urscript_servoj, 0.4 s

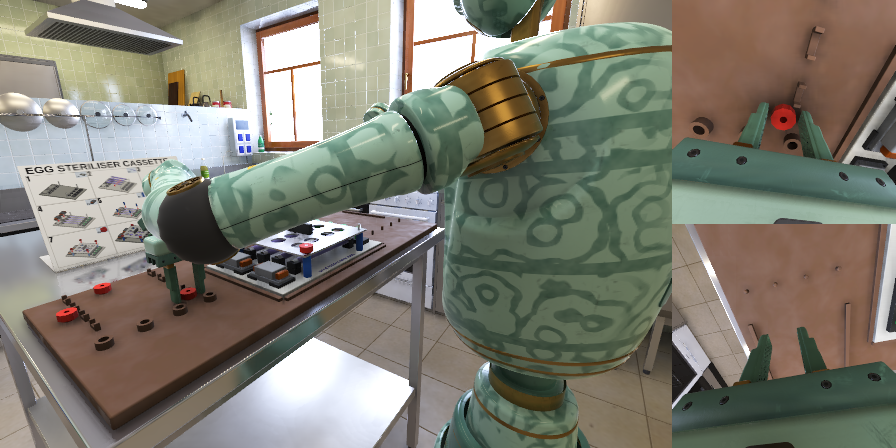R joints 113 53 -106 90 -114 105 2, 519 -336 164, 0 0 -100, 0 100 0, 34. L joints 70 45 -62 77 107 -114 -117, 553 339 35, 0 0 -100, -2 -100 0, 39. Torso joints 339. Base. Camera -41 636 323, 58 -77 -26, -80 -60 -3
servoj([1.9746, 0.9325, -1.8581, 1.5651, -1.9822, 1.8341, 0.0286]) # right
rq_move(177) # right
servoj([1.2185, 0.7822, -1.0819, 1.3388, 1.8755, -1.9928, -2.0374]) # left
rq_move(164) # left
set_torso([0.339])
set_base([0.000, 0.000, 0.0000])

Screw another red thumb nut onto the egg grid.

servoj([1.2334, 0.7873, -1.0856, 1.3496, 1.8964, -2.0120, -2.0110]) # left
rq_move(255) # left
